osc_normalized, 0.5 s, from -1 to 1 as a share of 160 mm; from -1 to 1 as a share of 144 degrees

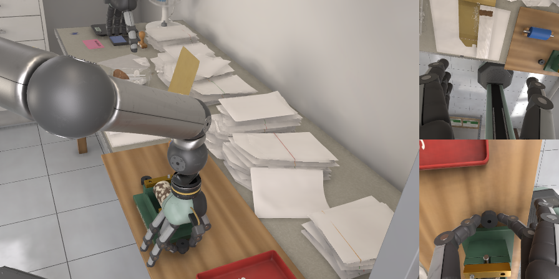R 475 -419 45, -1 0 -100, -100 6 1, 25, tips 0 -22 145, 23 80 144, 0 21 147, -23 80 145. L 544 132 320, 0 0 -100, 0 -100 0, 126, tips 0 76 145, 23 -74 147, 0 -74 147, -23 -74 147. Base. Camera 174 -1005 726, 43 73 -53, 88 -48 6

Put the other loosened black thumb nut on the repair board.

[-0.001, 0.000, -0.051, 0.000, 0.000, 0.000, 0.34, 0.000, -0.064, 0.001, 0.000, 0.096, -0.054, 0.000, 0.049, 0.005, 0.000, 0.115, -0.073, 0.000, 0.000, 0.000, 0.000, 0.000, 0.000, -1.00, 0.000, 0.000, 0.000, 0.000, 0.000, 0.000, 0.000, 0.000, 0.000, 0.000, 0.000, 0.000, 0.000, 0.000, 0.000]
